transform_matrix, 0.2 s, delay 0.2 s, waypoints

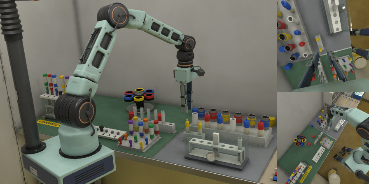R 569 -22 1033, -1 0 -100, -96 -27 1, 32. Base. Camera -589 -1055 1640, 62 72 -32, 74 -67 -7
matrix: 0.272 -0.962 -0.007 0.569 -0.962 -0.272 -0.002 -0.022 0.000 0.007 -1.000 1.033; gripper: 0.032
base: 0.000 0.000 0.000

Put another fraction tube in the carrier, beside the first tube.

matrix: 0.266 -0.964 -0.006 0.578 -0.964 -0.266 -0.003 0.077 0.001 0.007 -1.000 1.033; gripper: 0.031
